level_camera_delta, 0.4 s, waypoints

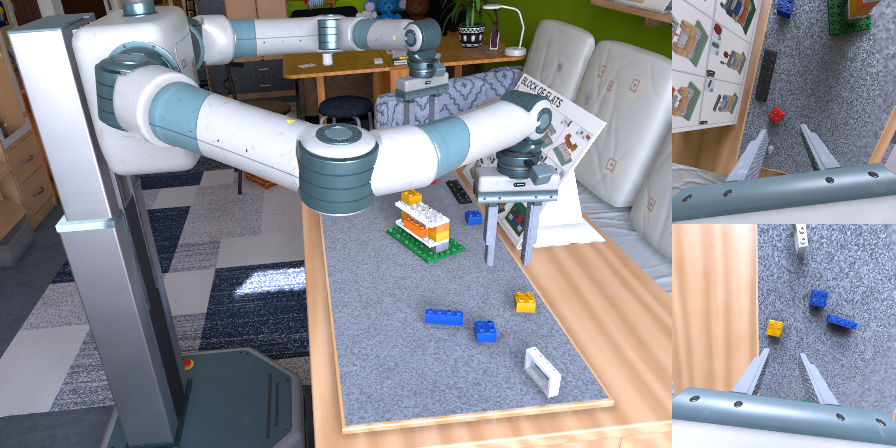R 270 538 860, -1 100 1, -100 -1 4, 52. L 190 501 1392, 0 100 0, -88 0 -47, 59. Base. Camera 630, -3 47 88, 100 6 0

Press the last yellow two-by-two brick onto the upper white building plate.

R524530457499509499500 L500500500 B500500500
